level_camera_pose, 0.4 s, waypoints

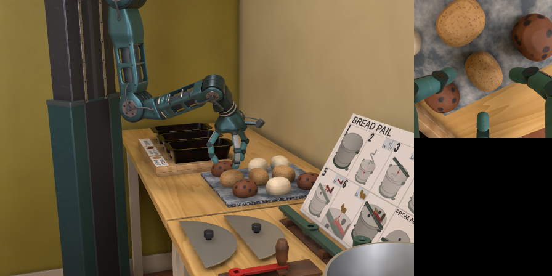R 68 437 1452, 1 100 0, -71 0 -70, 77, tips 0 -47 153, 41 23 153, -41 23 152. Base. Camera 529, 0 24 97, 100 1 0
R517609613501600500429500430077t500500500i500500500m500500500 B500500500

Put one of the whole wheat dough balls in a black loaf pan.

R517619613500600500430500429076t500501500i498499499m502499500
